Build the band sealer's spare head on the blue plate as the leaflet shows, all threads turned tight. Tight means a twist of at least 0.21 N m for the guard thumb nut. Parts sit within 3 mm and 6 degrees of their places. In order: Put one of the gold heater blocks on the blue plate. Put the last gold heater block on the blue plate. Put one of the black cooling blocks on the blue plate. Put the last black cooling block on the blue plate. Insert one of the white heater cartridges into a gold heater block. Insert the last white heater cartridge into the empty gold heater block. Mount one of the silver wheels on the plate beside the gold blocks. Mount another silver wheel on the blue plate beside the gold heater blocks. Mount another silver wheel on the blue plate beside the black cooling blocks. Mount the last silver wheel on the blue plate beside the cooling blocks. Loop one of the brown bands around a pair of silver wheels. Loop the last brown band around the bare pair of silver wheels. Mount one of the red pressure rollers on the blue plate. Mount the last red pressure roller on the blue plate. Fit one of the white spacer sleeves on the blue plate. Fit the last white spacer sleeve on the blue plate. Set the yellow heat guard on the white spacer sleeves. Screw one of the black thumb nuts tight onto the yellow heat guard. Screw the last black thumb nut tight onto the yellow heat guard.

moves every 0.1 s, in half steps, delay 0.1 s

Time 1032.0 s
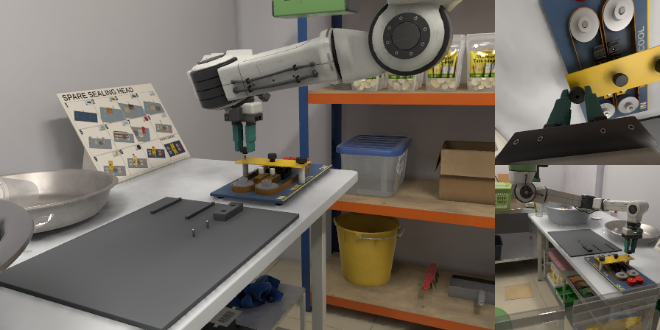C513 R498565565500600500583500444028e489513484

hold
R500500500
R500504500
R500506500
R500508500
R500508500
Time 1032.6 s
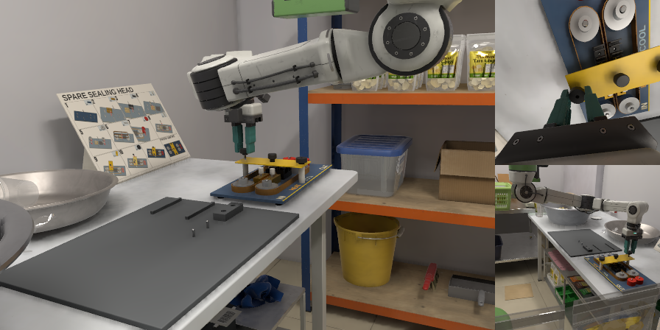C513 R498566565500600500583500444028e489514484

R500510500
R500510500
R500510500
R500506500
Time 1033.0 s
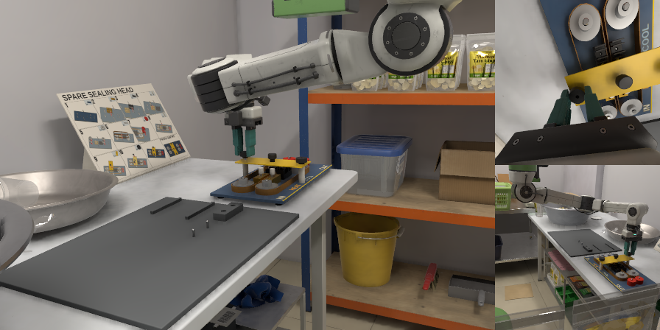C513 R498569565500600500583500444028e489515484

hold
hold
R500502500500548500500
R498502499500594500500e497492497
R498502499500612500500
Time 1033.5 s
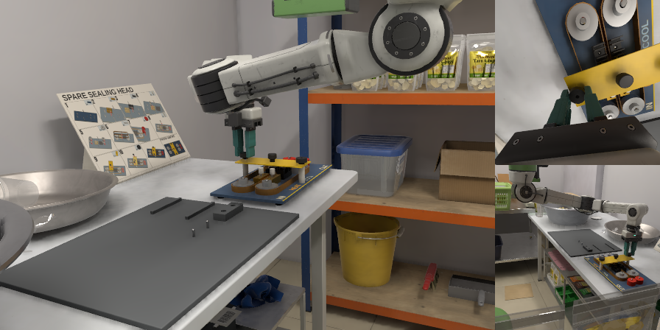C513 R498569565500600500575500434028e489515484

R498502499500612500500e496486498
R500502500500614500500
R499502502500614500500
R499502502502614501500e498492499
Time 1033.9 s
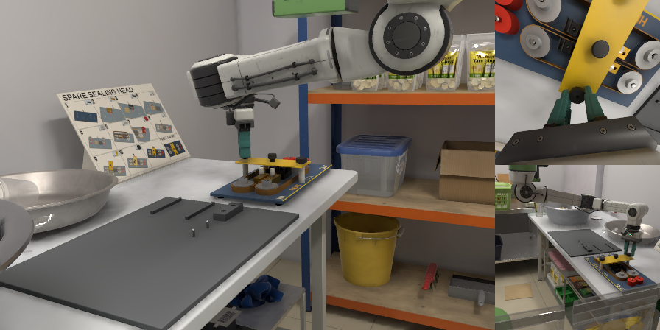C513 R498569566500600500501500400028e488513484

R500502500502614501500
R498502499500614500500
R500502500500612500500e498492499
R499502502502612501500
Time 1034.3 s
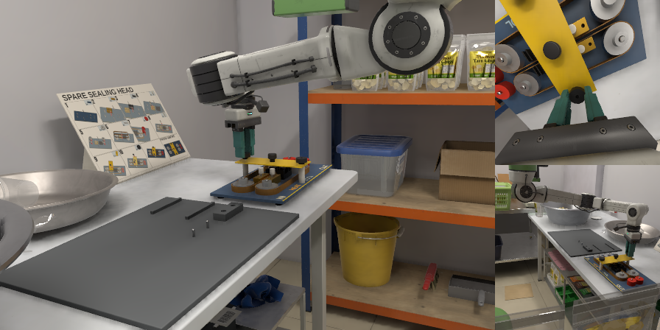C513 R498569566500600500426500433028e488512484

R499502502502614501500
R500502500500614500500e499490502
R500502500500614500500
R500502500502614501500
